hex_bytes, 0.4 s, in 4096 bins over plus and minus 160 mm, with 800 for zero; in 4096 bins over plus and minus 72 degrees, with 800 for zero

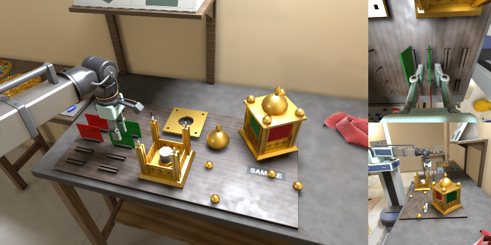R -243 580 608, 0 100 0, -29 0 -96, 24. Camera 659, -4 67 74, 100 6 0

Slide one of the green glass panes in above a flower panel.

7FF7FA7FE800800800FB9
